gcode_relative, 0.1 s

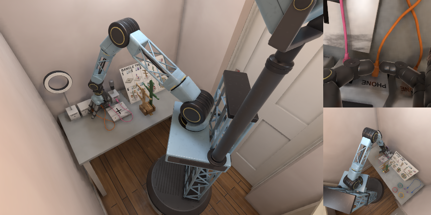R 724 -223 838, 6 -7 -100, 58 82 -2, 7, tips 0 -17 157, 30 103 173, 0 13 159, -30 98 175. Camera 182 620 1902, 6 -66 -74, -98 -16 7

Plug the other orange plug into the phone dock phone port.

G91 G1 X-1.3 Y1.8 Z0.0 A0.0 B0.0 C0.0 S0.0
M100 (thumb) 0.0 -4.1 1.0
M100 (index) 0.0 -2.5 0.8
M100 (middle) 0.0 5.0 2.0
